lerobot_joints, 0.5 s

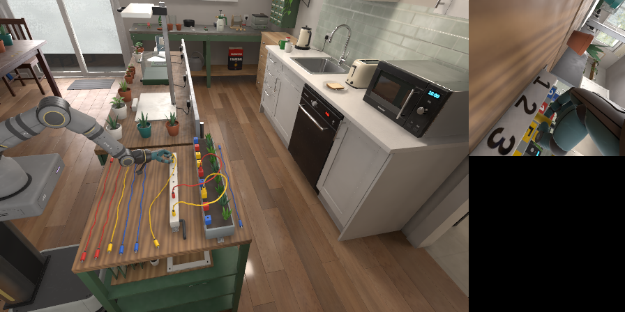R joints -12 60 3 94 -4 -50 -78, 658 141 853, 88 -34 -32, 37 93 2, 1, tips 13 29 90, 15 47 92, 5 37 53. Torso joints 563. Base. Camera 696 -763 1595, 22 75 -63, 97 -24 6
{"j1.pos": -12.2, "j2.pos": 60.1, "j3.pos": 2.9, "j4.pos": 93.7, "j5.pos": -3.6, "j6.pos": -49.7, "j7.pos": -78.4, "grip.pos": 1, "thumb_x.pos": 13.4, "thumb_y.pos": 28.8, "thumb_z.pos": 90.3, "index_x.pos": 15.3, "index_y.pos": 47.1, "index_z.pos": 92.3, "middle_x.pos": 5.2, "middle_y.pos": 37.4, "middle_z.pos": 52.8, "t1.pos": 563.4, "forward.pos": 0.0, "left.pos": 0.0, "turn_left.pos": 0.0}

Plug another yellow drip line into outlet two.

{"j1.pos": -12.3, "j2.pos": 60.0, "j3.pos": 2.8, "j4.pos": 93.7, "j5.pos": -3.6, "j6.pos": -49.6, "j7.pos": -78.5, "grip.pos": 4, "thumb_x.pos": 14.1, "thumb_y.pos": 26.6, "thumb_z.pos": 90.6, "index_x.pos": 15.4, "index_y.pos": 48.1, "index_z.pos": 92.3, "middle_x.pos": 5.2, "middle_y.pos": 36.9, "middle_z.pos": 53.5, "t1.pos": 563.7, "forward.pos": 0.0, "left.pos": -0.2, "turn_left.pos": 0.0}
